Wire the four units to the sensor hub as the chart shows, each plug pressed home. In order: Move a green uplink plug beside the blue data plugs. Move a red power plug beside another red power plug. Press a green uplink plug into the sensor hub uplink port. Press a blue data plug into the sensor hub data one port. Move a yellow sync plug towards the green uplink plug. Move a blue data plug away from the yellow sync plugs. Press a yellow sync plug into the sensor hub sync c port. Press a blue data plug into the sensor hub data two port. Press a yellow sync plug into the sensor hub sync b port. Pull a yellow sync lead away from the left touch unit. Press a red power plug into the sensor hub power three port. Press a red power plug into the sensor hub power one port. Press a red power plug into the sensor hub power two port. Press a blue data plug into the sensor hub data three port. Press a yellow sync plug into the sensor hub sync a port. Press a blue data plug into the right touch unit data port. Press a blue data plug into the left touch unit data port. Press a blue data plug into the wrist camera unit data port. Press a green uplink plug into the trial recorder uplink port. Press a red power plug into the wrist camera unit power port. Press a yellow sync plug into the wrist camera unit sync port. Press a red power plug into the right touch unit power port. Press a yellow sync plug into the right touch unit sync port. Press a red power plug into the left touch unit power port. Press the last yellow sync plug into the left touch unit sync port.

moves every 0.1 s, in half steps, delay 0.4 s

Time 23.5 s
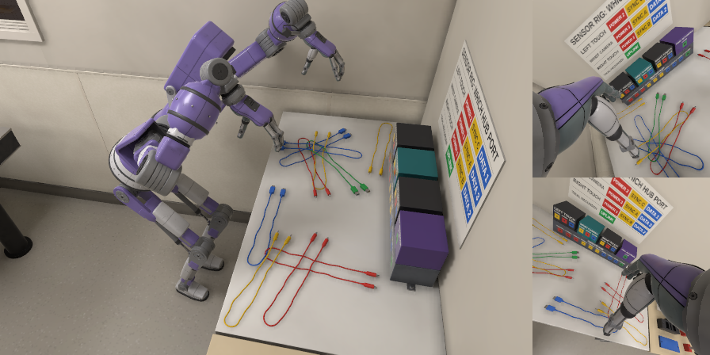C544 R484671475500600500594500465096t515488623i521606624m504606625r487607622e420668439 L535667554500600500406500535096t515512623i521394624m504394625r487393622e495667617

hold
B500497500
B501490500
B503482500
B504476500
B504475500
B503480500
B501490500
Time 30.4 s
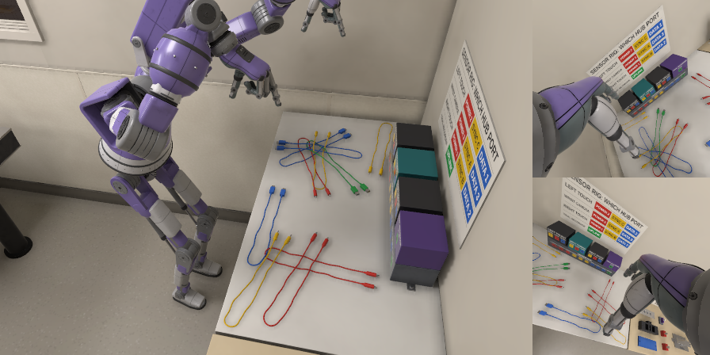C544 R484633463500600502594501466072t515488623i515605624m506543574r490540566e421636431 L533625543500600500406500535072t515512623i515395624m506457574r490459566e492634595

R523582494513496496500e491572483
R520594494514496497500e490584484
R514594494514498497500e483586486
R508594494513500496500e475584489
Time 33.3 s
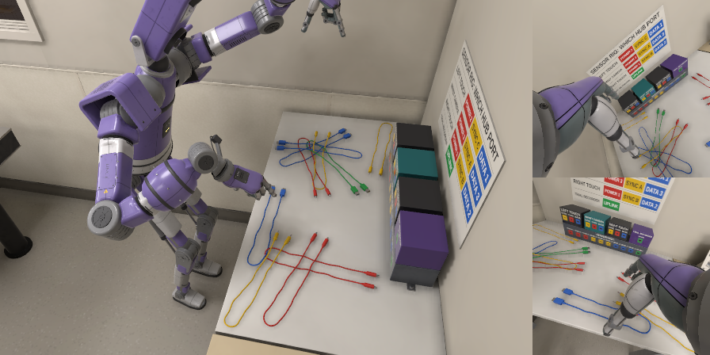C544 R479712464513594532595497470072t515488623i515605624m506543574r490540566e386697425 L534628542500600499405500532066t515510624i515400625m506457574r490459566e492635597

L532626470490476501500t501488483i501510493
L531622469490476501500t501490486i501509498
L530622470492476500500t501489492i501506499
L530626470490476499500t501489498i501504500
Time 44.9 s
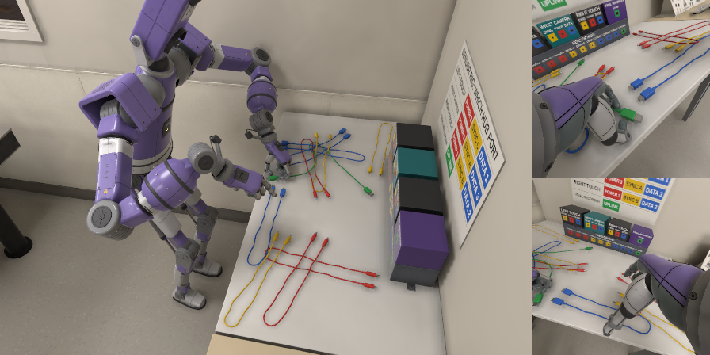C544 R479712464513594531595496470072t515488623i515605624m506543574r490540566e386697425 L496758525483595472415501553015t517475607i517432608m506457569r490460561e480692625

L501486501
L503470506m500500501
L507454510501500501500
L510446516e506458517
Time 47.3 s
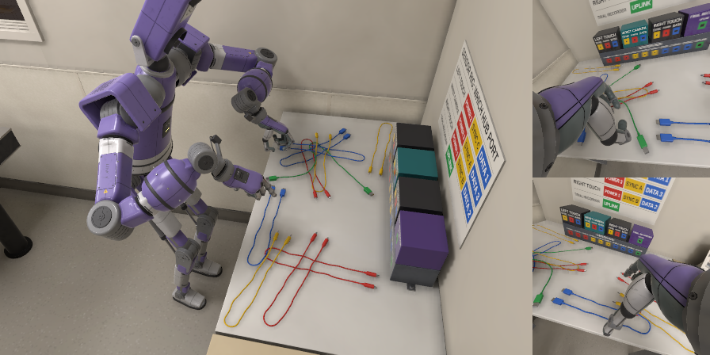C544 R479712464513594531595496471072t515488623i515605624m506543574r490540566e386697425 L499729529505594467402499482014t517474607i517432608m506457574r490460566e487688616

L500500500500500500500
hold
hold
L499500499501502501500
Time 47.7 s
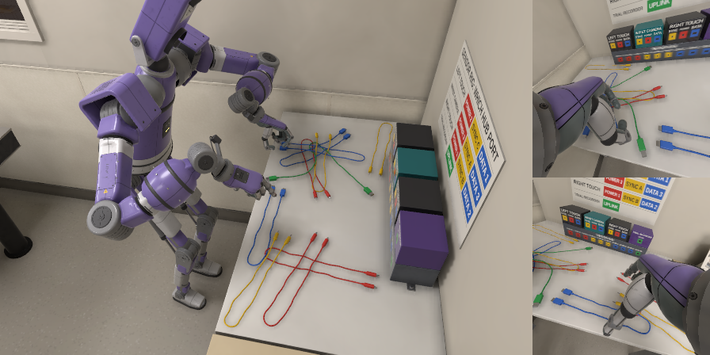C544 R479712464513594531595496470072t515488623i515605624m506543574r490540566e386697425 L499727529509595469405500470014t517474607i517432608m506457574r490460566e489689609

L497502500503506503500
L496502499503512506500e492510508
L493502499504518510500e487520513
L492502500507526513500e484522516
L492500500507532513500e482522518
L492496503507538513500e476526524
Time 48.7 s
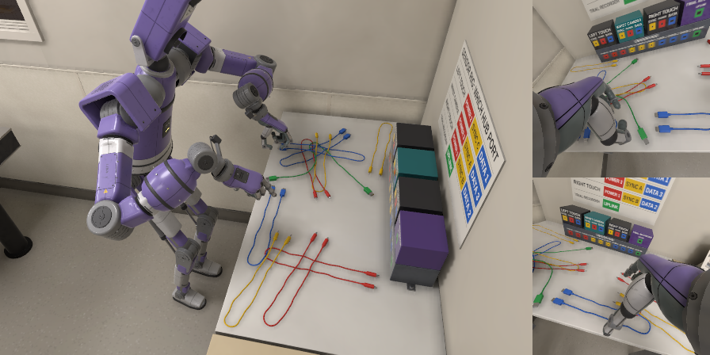C544 R479712464513594531595496470072t515488623i515605624m506543574r490540566e386697425 L496727529491596475401490495014t517474607i517432608m506457574r490460566e484695613

L510478527497554494500e462524538
L514478531496552487500e460520540
L518476535494550483500e459516538
L523474540493548479500e459512538
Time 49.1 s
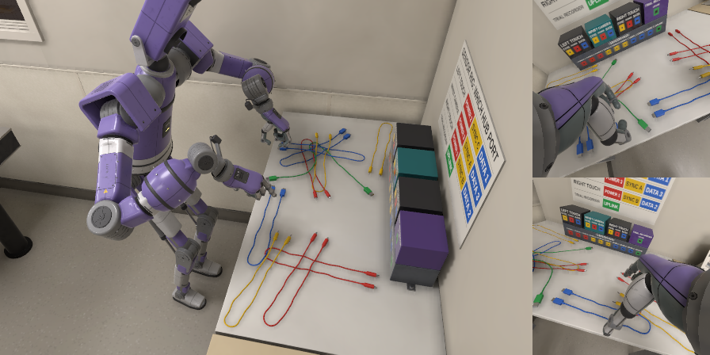C544 R479712464513594531595496471072t515488623i515605624m506543574r490540566e386697425 L495724532479596482406485530014t517474607i517432608m506457574r490460566e478700620

L523474540496542476500e462510535
L523472540496538473500e466506531
L521474538496532473500e469504528
L521478535497528475500e472504526
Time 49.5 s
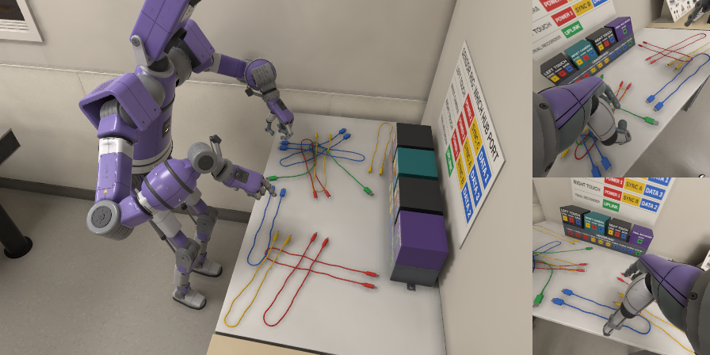C544 R479712464513594531595496471072t515488623i515605624m506543574r490540566e386697425 L498719539483597485419495559014t517474607i517432608m506457574r490460566e472703626

R500500503 L501496501499500499500
L501496501
hold
hold
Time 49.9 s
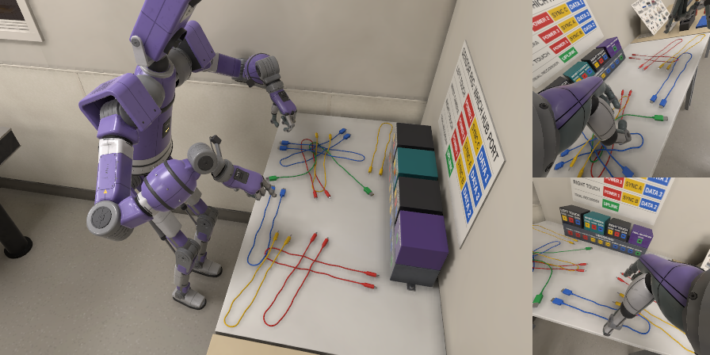C544 R479711463513594531595496470072t515488623i515605624m506543574r490540566e386697425 L502716544492599485432506573014t517474607i517432608m506457574r490460566e466704632

hold
Le497510492
Le493534473
Le487556453
Le484564442
Le484560434
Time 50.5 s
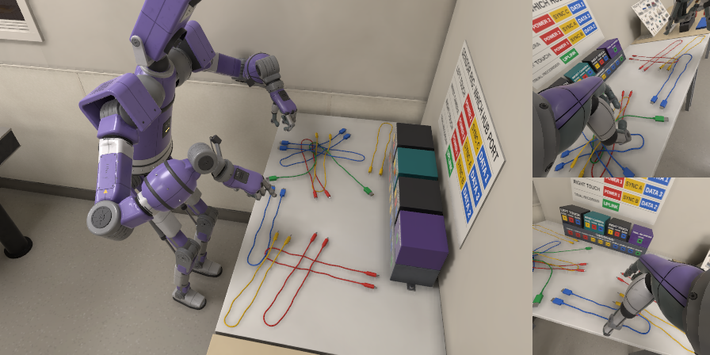C544 R479712463513594531595496470072t515488623i515605624m506543574r490540566e386697425 L502715544493598484433507574014t517474607i517432608m506457574r490460566e466704632

Le484554431
Le484550425
Le484544422
Le487532436
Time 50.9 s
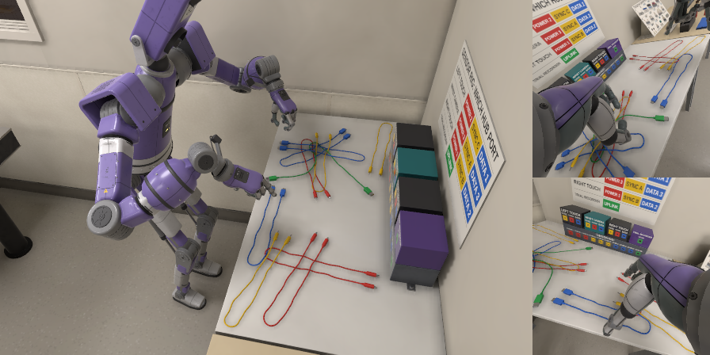C544 R479712464513594531595496471072t515488623i515605624m506543574r490540566e386697425 L502715544493598484432507573014t517474607i517432608m506457574r490460566e463714624

hold
hold
L500500500
B503500503
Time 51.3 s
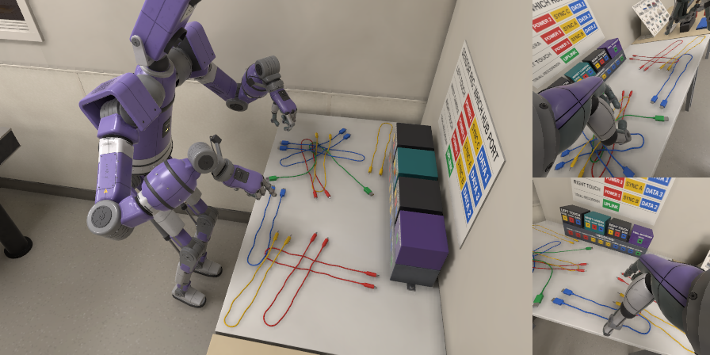C544 R479712464513594531595496470072t515488623i515605624m506543574r490540566e386697425 L502715544492598484432507573014t517474607i517432608m506457574r490460566e459726606

B513499511
B526497522
B539496533
B550495542
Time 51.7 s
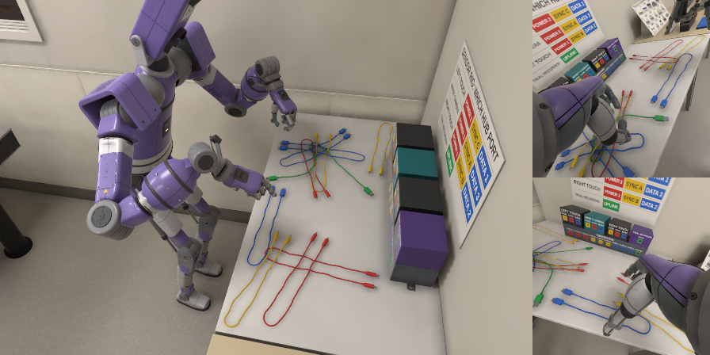C544 R479712464513594531595496471072t515488623i515605624m506543574r490540566e387697425 L502715544493598484432507573014t517474607i517432608m506457574r490460566e459726605

B557495549
B563495555
B565495557
B566495557
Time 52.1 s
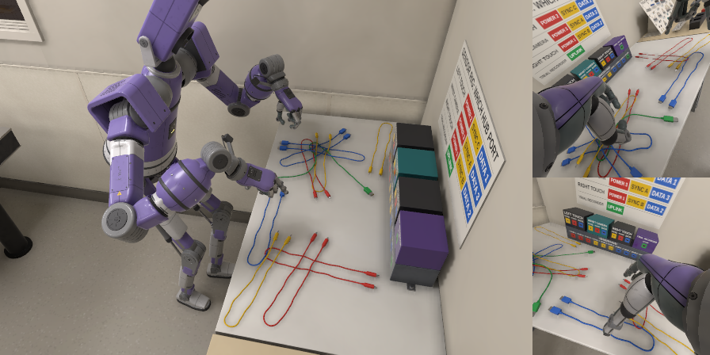C544 R491712465512594532597496476072t515488623i515605624m506543574r490540566e401697421 L510715547494598484428507569014t517474607i517432608m506457574r490460566e464726605

B565495556
B559495551
B551496545
B541496536
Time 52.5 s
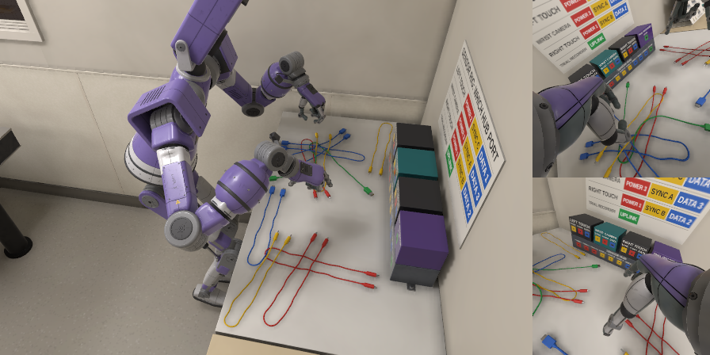C544 R530712472506594533600496493072t515488623i515605624m506543574r490540566e455697413 L535715556497598483417507556014t517474607i517432608m506457574r490460566e481726606

B529497525
B516498514
hold
hold
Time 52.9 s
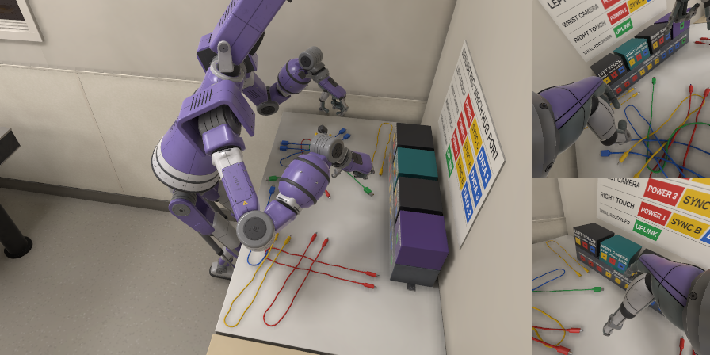C544 R559712482501594534600497506072t515488623i515605624m506543574r490540566e485697413 L552715565498598483411506545014t517474607i517432608m506457574r490460566e490726607

hold
hold
hold
hold
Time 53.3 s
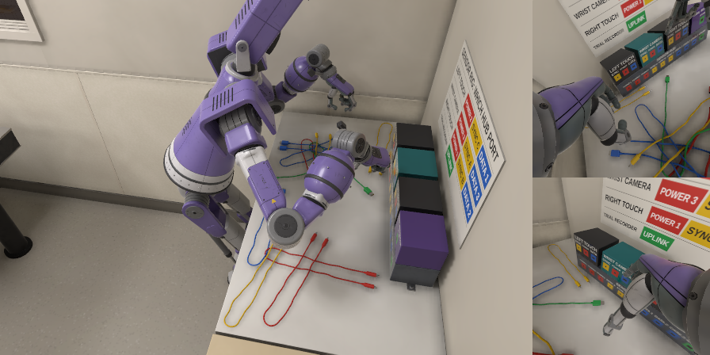C544 R569712487500594534599497511072t515488623i515605624m506543574r490540566e498697415 L558715570499598483409506541014t517474607i517432608m506457574r490460566e494726609

hold
R497502494500512500500t500503501i500492502
R497508486500526500500t500508501i500487501
R493516467500542500500t500511501i500484498
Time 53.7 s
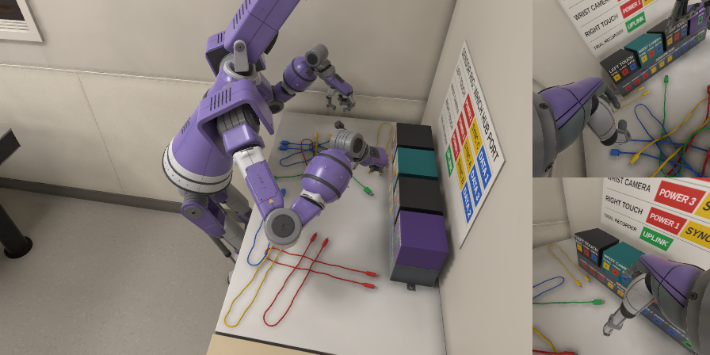C544 R568712486500594534599497511072t515488623i515605624m506543574r490540566e498697414 L558715569499598483409507541014t517474607i517432608m506457574r490460566e494726609

R489524452499552501500t500511501i500488494
R487530439499560501500t500510498i500489486
R487534434500562500500t500511492i501489485e465508493
R486534429501562501500t500512485i501490488e465512496
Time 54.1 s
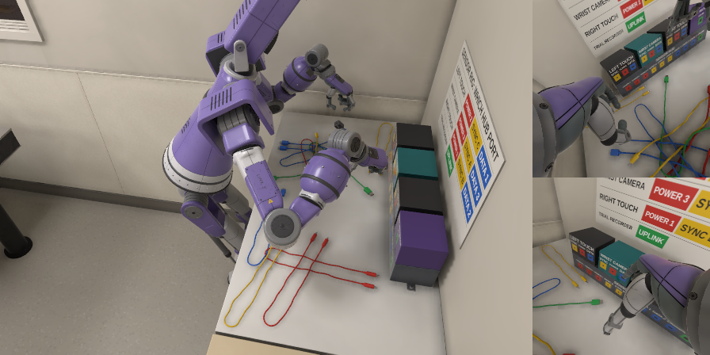C544 R568713485503594534600496502065t515491624i515598625m506543574r490540566e497697414 L558715569499598483409507541014t517474607i517432608m506457574r490460566e494726609

R486534426500562503500t500511484i501490495
R484534425499562501500t501510489i501490499
R484536425499564501500t501512495i500495500
R484534425499564501500t501510498i500495500e492494494
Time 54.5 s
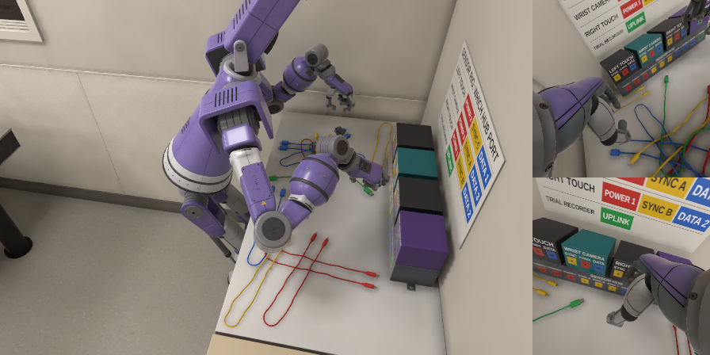C544 R566718473516594530592497462041t515505623i516580613m506543574r490540566e490697412 L558715569499598483409507541014t517474607i517432608m506457574r490460566e494726609

R486532426500562503500i500499500e503472486
R486532424500564503500t500501499i501494498m500500499r500500499e511460483
R487532425500564503500t500495500i500498500m500500501r501500500e516466487
R489530426499562501500t500501500i500498500m500500501r501500500e517472491
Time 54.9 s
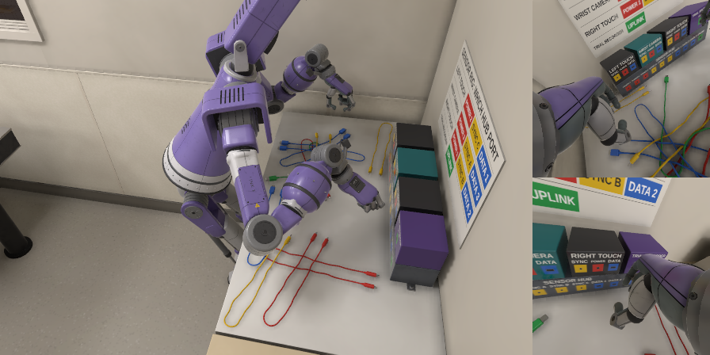C544 R563726456527594520563498422020t517521607i517569608m506543574r490540566e484699411 L558715569499598483409507541014t517474607i517432608m506457574r490460566e494726609

R487532428500562500500t501503500i500500501r500500501e520474494
R487532431500562500500e520482497
R489534435501560501500t500503500i500498500r499500500e521488501
R491534446501554501500t501509497i502490496m500500498r500500498e521494504
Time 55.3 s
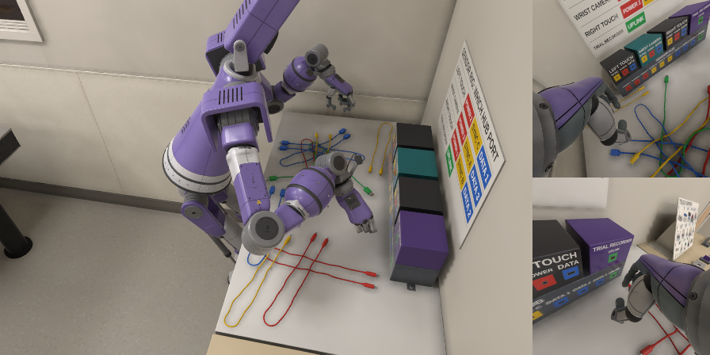C544 R560733440532594507522499403016t517523606i518565607m506543574r490540566e486691408 L558715569499598483409507541014t517474607i517432608m506457574r490460566e494726609

R493532462500544500500t500501500i499500500m500501500r500500499e520498506
R494530475500532500500i500502501e518504507
R497526486500522500500t500497502m500500501r500500501e513508507
R499516496501512501500e508508506
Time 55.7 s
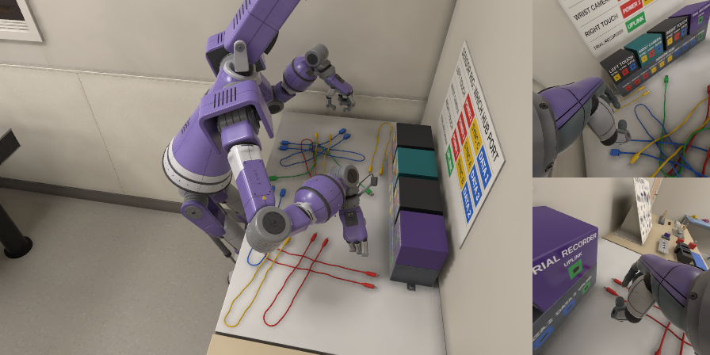C544 R558739427533594494484500401012t517527606i518565608m506543574r490540566e489688408 L558715569499598483409507541014t517474607i517432608m506457574r490460566e494726609

hold
R500502500
hold
R500502500
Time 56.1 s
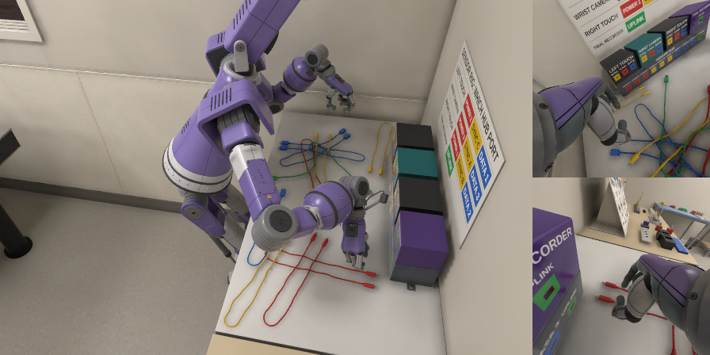C544 R557745420530594486459500409010t518529606i518565608m506544574r490540566e493689409 L558715569499598483409507541014t517474607i517432608m506457574r490460566e494726609

R500512500500508500500e508506506
R501524501499516499500e518510510
R503536500497520500500e523512514
R503544500499518501500e521514516
R501540501500510500500e514510511
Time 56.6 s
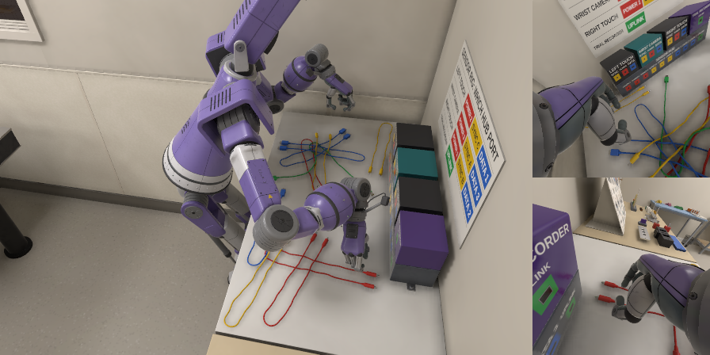C544 R557746420529595486457500410010t518529607i518565608m506543574r490540566e493690409 L558715569499598483409507541014t517474607i517432608m506457574r490460566e494726609

R499534501500504500500e508506506
R500520500e506500503
R501512499e506498500
R506504497500494500500
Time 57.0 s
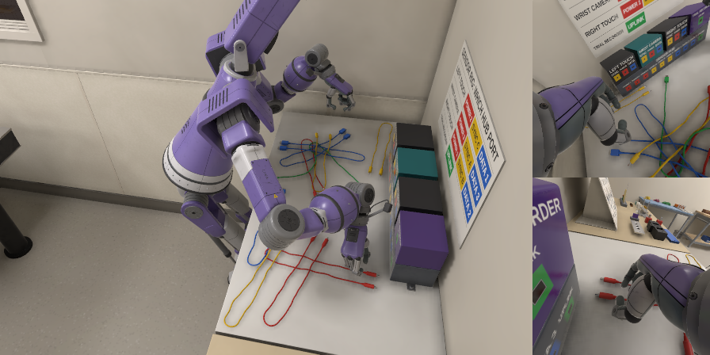C544 R557753420528594482447499415010t518529607i518565608m506543574r490540566e497692412 L558715569500598483409507541014t517474607i517432608m506457574r490460566e494726609

R507502496500488500500
R516498493500478500500
R520500491500472500500
R521502490500470500500
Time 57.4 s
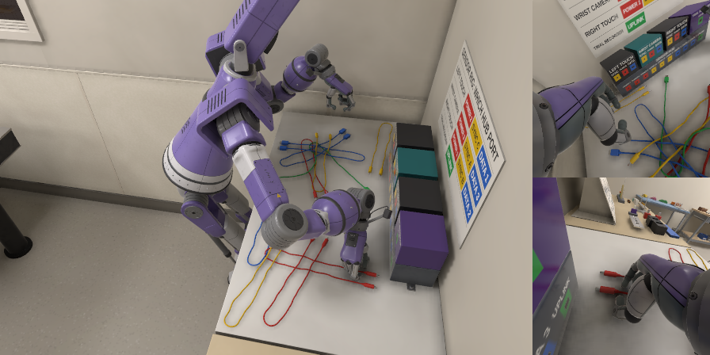C544 R557758420527594482445499416010t518529607i518565608m506543574r490540566e499692413 L558715569499598483409507541014t517474607i517432608m506457574r490460566e494726609

R516504493500474500500
R510502496501484499500
R504500499
hold
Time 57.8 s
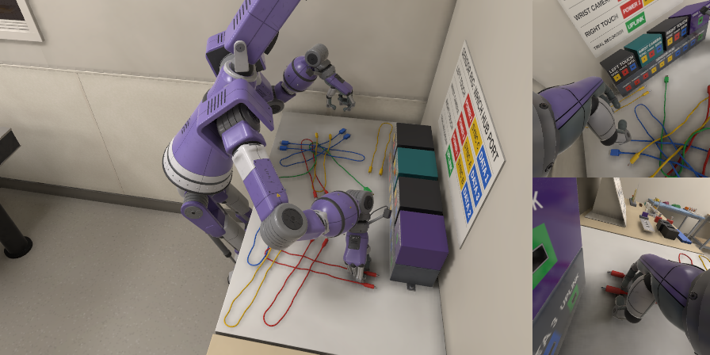C544 R560758419530594486460499408010t518529607i518565608m506543574r490540566e497690411 L558715569499598483409507541014t517474607i517432608m506457574r490460566e494726609

hold
hold
Rt500504500i500496500
Rt500505500i500495500
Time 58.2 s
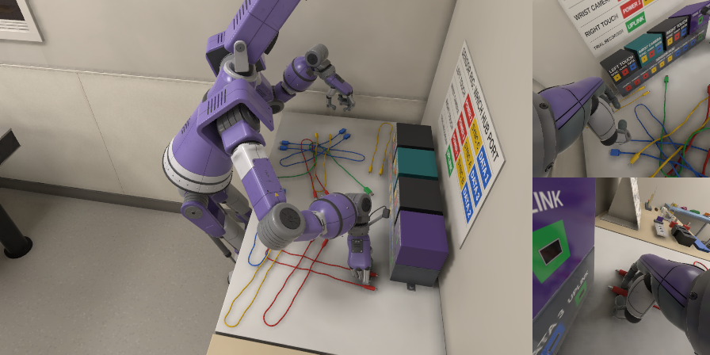C544 R562758418531594490469500405010t518529607i518565608m506543574r490540566e496689410 L558715569499598483409507541014t517474607i517432608m506457574r490460566e494726609

R500502500i500495500
Ri501494500
Rt500501500i501494500
Rt500501500i501494500
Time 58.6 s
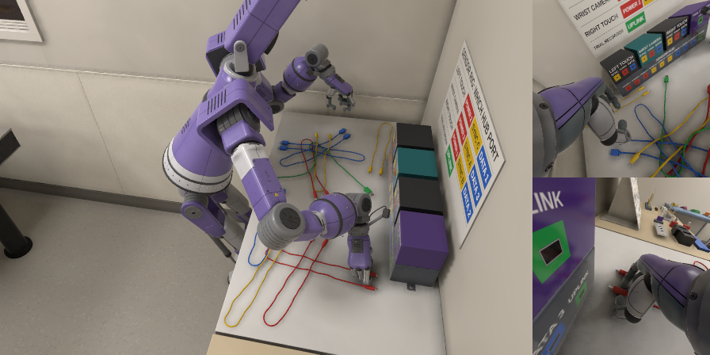C544 R562758418531594490469500405008t518531607i518563608m506543574r490540566e496689410 L558715569499598483409507541014t517474607i517432608m506457574r490460566e494726609

Rt500503497i501495496r500500499
Rt501513492i502488491m500500497r500500497
Rt503521486i504481485
Rt503519488i503483488m500500497r500500497
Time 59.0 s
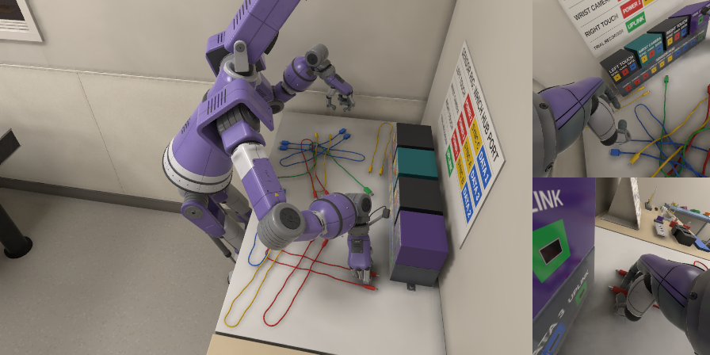C544 R562759418531594489469500405002t518534607i519558609m506543574r490540566e496689410 L558715569499598483409507541014t517474607i517432608m506457574r490460566e494726609

Rt503516492i500485492m500500497r500500497
Rt502511495i501489495m500500497
Rt502509496i502490496m500500497r500500497
Rt501510495m500500497r500501497
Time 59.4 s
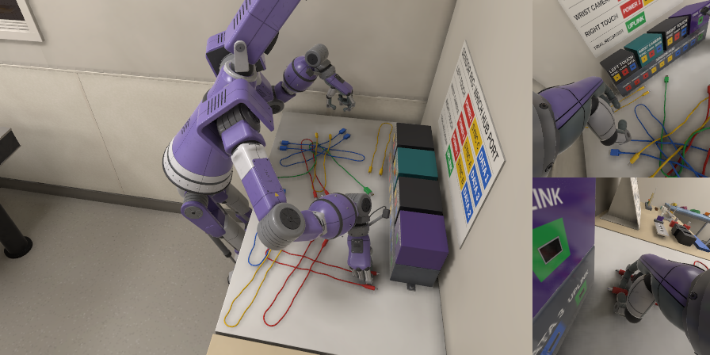C544 R562759418531594490469500405000t517535605i521555606m506543571r490540563e496689410 L558715569499598483409507541014t517474607i517432608m506457574r490460566e494726609

R497500500i501490494m500500497
R490496501m500500497r500501497
R479486504
R462468507m500501498r500501498
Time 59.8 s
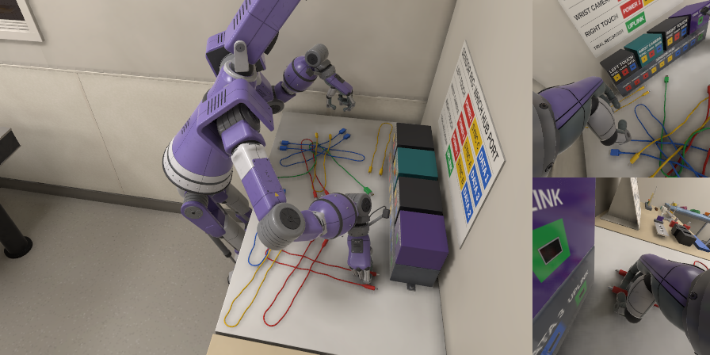C544 R562759418531594490469500405000t518535606i520556608m506543568r490540560e496689410 L558715569499598483409507541014t517474607i517432608m506457574r490460566e494726609

R449448506500502500500
R448422490500504500500t502511494m500501498r500502499
R449414469499508501500t502513493i503488492m500501499
R443438438500512503500t502516491i503485490
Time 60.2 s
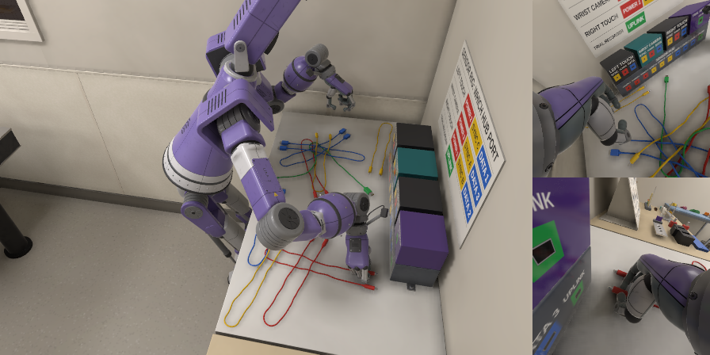C544 R560757418531594490469500405000t518535606i519556608m506543565r490541557e495688409 L558715569499598483409507541014t517474607i517432608m506457574r490460566e494726609

R439478417501516501500t503518490i504483489
R448506405500516500500t503519489i504483488
R467528414500514500500t502514492i503486491m500500499
R501544439501510501500t502515492
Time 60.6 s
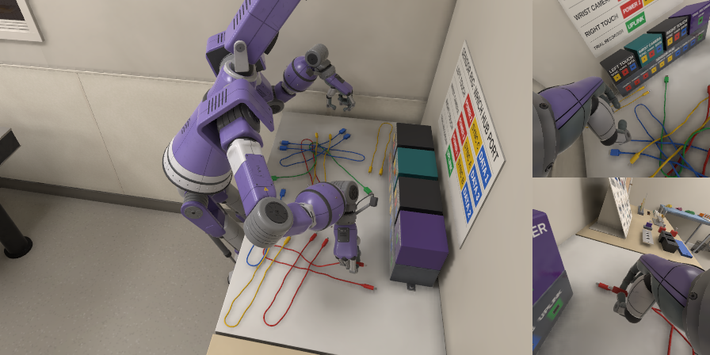C544 R548741415531594488465499406000t518535606i519555608m506545563r490543556e485672402 L558715569499598483409507541014t517474607i517432608m506457574r490460566e494726609

R523546466t502517490i504484489
R525536486500502500500t502519488i504482487
R518522493t503522486i505480485m500500501
Rt503521486
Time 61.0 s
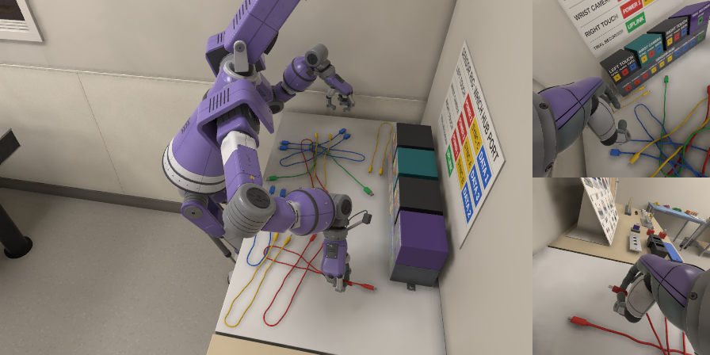C544 R539743399530594485456500410000t518536606i519555608m506545563r490543555e478663401 L557715569499598483409507541014t517474607i517432608m506457574r490460566e494726609

Rt502517489i504483488m500501500
Rt501513493i503487492m500501498r500501499
Rt501509495i502490494m500501499
R500502500
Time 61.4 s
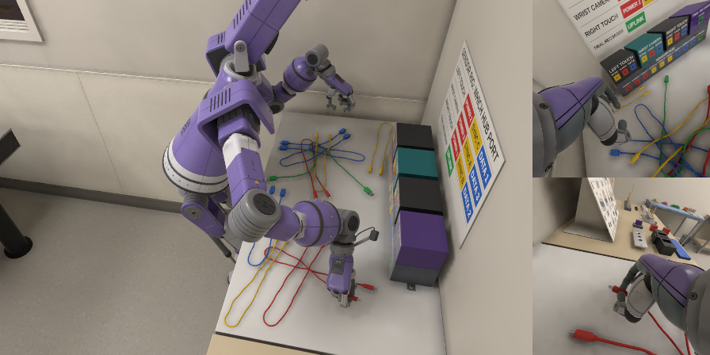C544 R543750394529595485454500411000t518536606i519555608m506545562r490543555e481668401 L558715569499598483409507541014t517474607i517432608m506457574r490460566e494726609

R500508500m500499501r500499500
R500516500
R500522500
R500526500
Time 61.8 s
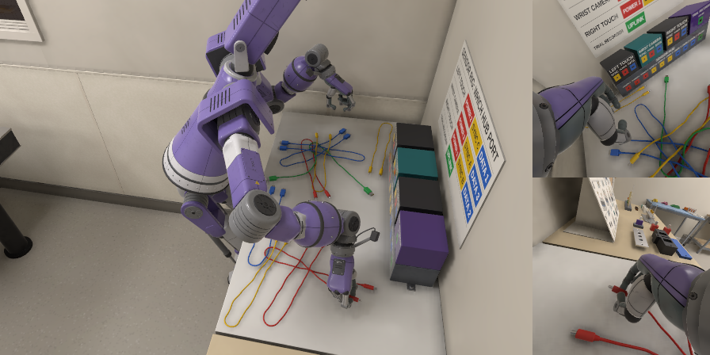C544 R544751394529594485454500411000t518536606i519555608m506546561r490544555e481669402 L558715569499598483409507541014t517474607i517432608m506457574r490460566e494726609

R500526500
R500520500
R500512503
R501506501
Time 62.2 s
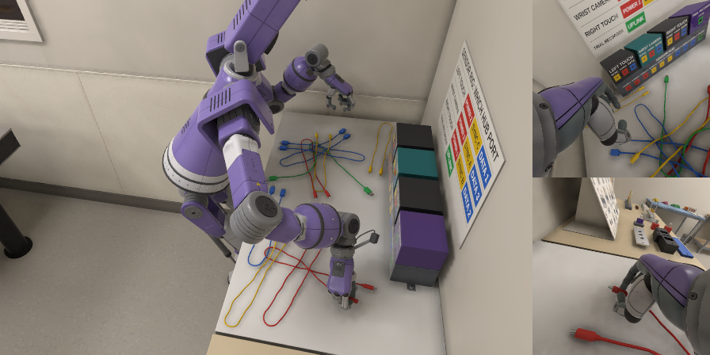C544 R544753394529594485454500411000t519535606i519555608m506545562r490543555e482671402 L558715569499598483409507541014t517474607i517432608m506457574r490460566e494726609

R500502500
hold
hold
Rt501509496i502491495r500500501
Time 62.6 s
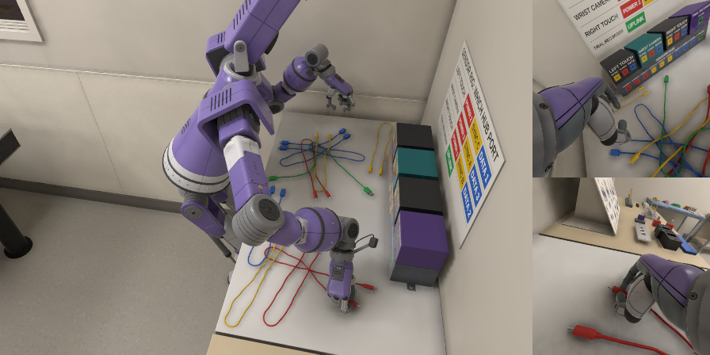C544 R544758394529594485454500411000t519535606i519555608m506545562r490543555e483673402 L558715569499598483409507541014t517474607i517432608m506457574r490460566e494726609

Rt500504498i501496498
Rt500499500i499500500r500500499
Ri499501500r500500499
Rt500498500i499501500
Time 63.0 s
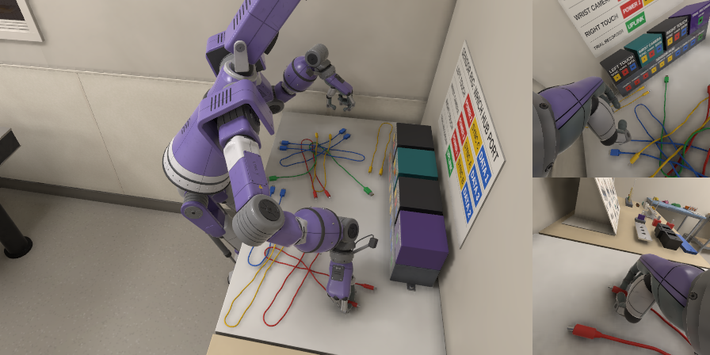C544 R544758394529594485454500411000t519535606i519555608m506545562r490543555e483673402 L558715569499598483409507541014t517474607i517432608m506457574r490460566e494726609

Rt500498500i500502499
Rt500496500i500503499
Rt499493500i499508499m500499505r500498505
Rt499496500m500498507
